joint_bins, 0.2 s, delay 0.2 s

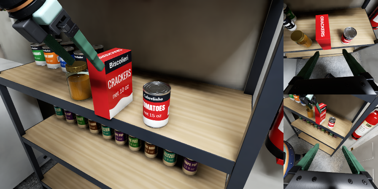R joints 77 46 -34 130 -85 83 10, 366 -68 268, 37 69 -62, 92 -37 13, 80. L joints 124 62 -94 135 -94 111 110, 372 306 197, 43 39 -82, 70 -71 3, 80. Torso joints 324. Camera 395 -87 319, 23 85 -48, 96 -27 0

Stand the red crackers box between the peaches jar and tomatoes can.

128 128 128 128 128 128 128 255 135 125 124 126 134 127 130 255 128
